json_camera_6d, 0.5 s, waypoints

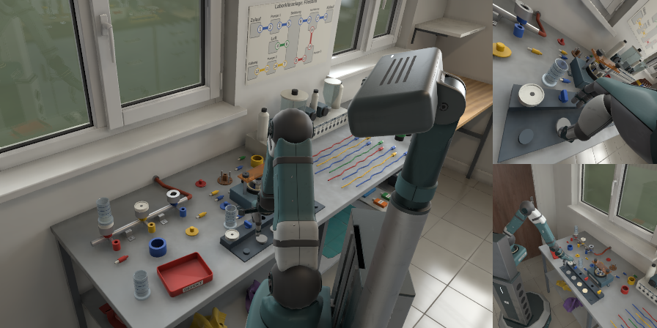R 37 219 1441, -6 85 53, -8 -53 84, 55, tips 15 11 125, 21 82 126, 4 82 126. Base. Camera 1025, 5 -85 -53
{"arm": {"position": [0.037, 0.219, 1.441], "rotation": [-0.995, -0.006, -0.098, -0.080, -0.532, 0.843], "gripper": 0.055, "thumb": [0.015, 0.011, 0.125], "index": [0.021, 0.082, 0.126], "middle": [0.004, 0.082, 0.126]}, "base": [0.000, 0.000, 0.000]}

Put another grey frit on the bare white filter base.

{"arm": {"position": [0.056, 0.245, 1.455], "rotation": [-0.998, -0.022, -0.067, -0.046, -0.525, 0.850], "gripper": 0.055, "thumb": [0.015, 0.012, 0.125], "index": [0.021, 0.082, 0.125], "middle": [0.004, 0.082, 0.125]}, "base": [0.000, 0.000, 0.000]}
